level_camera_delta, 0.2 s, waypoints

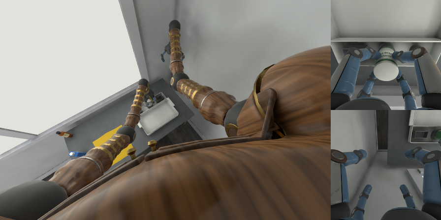R 63 735 817, 0 100 0, -99 0 16, 134, tips 0 -77 179, 77 0 179, 0 77 179, -77 0 179. L -166 975 536, 1 100 1, -17 1 -99, 51, tips 0 35 177, 34 3 176, 0 -35 177, -36 3 177. Base. Camera 1087, 0 91 41, 100 0 0

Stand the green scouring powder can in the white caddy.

R500500500500500500501t500500500i500500499m500500499r500500499 L501500500500500500502t500501500i501500500m500498500r498500500 B500500500
